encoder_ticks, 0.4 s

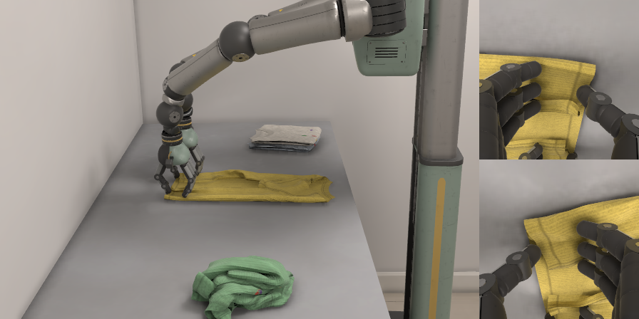R joints 74 -6 -113 29 -65 13 -49, 635 -41 27, -2 5 -100, -100 0 2, 37, tips 0 -28 145, 23 26 147, 0 27 147, -23 27 147. L joints 82 4 -128 49 -52 20 -35, 633 92 28, -2 -6 -100, 100 -1 -2, 36, tips 0 27 145, 23 -26 146, 0 -26 146, -23 -26 147. Torso joints 836. Base. Camera 200 1886 763, 13 -93 -33, -99 -13 -3
2895,1979,762,2376,1314,2198,1485,37,0,-28,145,23,26,147,0,27,147,-23,27,147,2984,2088,590,2607,1459,2279,1644,36,0,27,145,23,-26,146,0,-26,146,-23,-26,147,836,0,0,2048

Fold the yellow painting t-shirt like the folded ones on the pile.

2897,1991,771,2397,1312,2186,1490,37,0,-28,145,23,26,146,0,27,146,-23,27,147,2984,2091,591,2612,1459,2276,1645,36,0,28,145,23,-26,146,0,-26,146,-23,-26,147,836,0,0,2048
